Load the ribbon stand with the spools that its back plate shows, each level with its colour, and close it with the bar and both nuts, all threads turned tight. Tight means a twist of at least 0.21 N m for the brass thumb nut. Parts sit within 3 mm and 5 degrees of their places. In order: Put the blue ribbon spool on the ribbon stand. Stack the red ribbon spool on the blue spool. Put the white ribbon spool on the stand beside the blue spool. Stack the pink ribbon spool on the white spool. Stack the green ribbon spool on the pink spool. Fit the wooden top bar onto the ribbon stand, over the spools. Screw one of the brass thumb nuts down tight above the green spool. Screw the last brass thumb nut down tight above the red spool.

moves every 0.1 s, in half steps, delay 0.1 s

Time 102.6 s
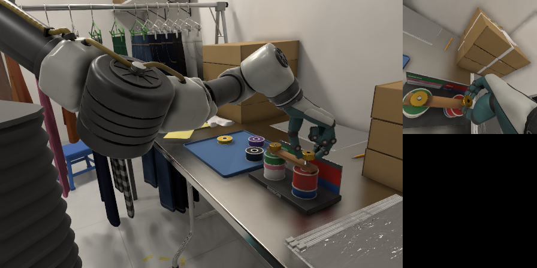C520 R559568395500600500600500508023t515526624i523565626m506565626r490543557l478541552e479521333

R494502500
hold
R497496499
R499494498
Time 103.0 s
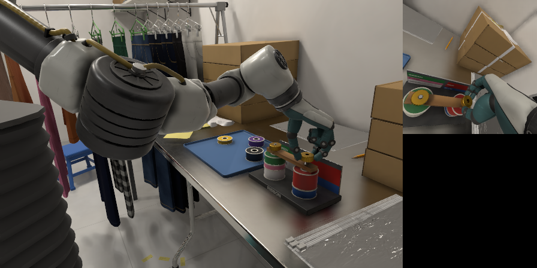C520 R559569395500600500600500507024t515526624i523565626m506564626r490543557l478541552e479521333

hold
R499494498
hold
R500496500
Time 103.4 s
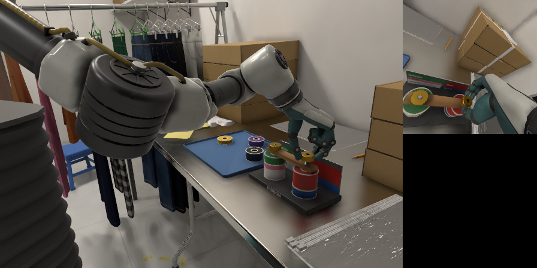C520 R559569395500600500600500508023t516526624i523565626m506564626r490543557l478541552e479520332

hold
hold
R498496501
R499496503
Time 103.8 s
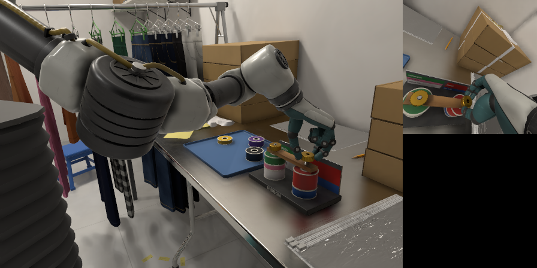C520 R559569395500600500600500507023t516526624i523565626m506564626r490543557l478541552e479521333

hold
R496496501
hold
R497496499
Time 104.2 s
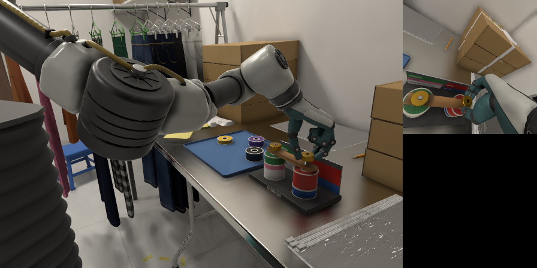C520 R559569396500600500600500507023t516526624i523565626m506564626r490543557l478541552e479521333

Rt499508498
hold
hold
hold
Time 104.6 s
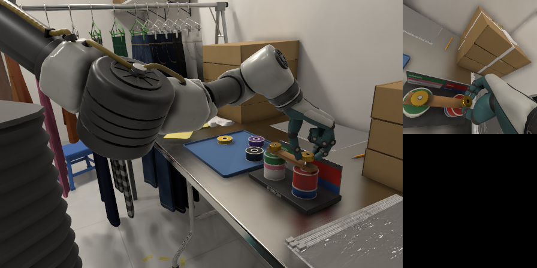C520 R559569396500600500600500507024t515526624i523565626m506564626r490543557l478541552e479521333

hold
R497500499
R497502499
R497504499
R497504499500506500500
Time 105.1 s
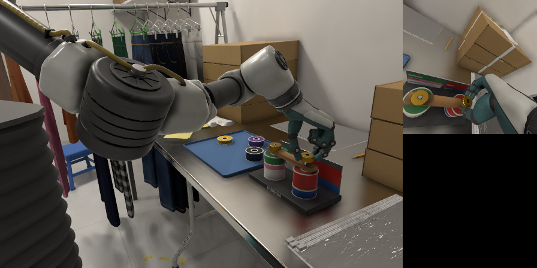C520 R559570395500600500600500507023t515526624i523565626m506564626r490543557l478541552e478522333

R499502498500538500500
R499500498500574500500
R499498503500594500500t501509499m501500500
R499498503497596499500t502507499i500497499
